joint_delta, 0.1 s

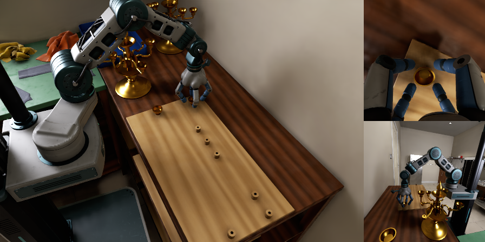R joints -60 55 46 89 0 45 109, 582 183 44, 0 0 -100, -24 -97 0, 58, tips 0 -38 157, 38 0 157, 0 38 157, -38 0 157. Torso joints 594. Base. Camera 223 -656 853, 24 65 -72, 94 -35 -1

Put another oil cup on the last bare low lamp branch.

R500500500500500500500491t500505500i496500500m500496500r505500500 B500500500
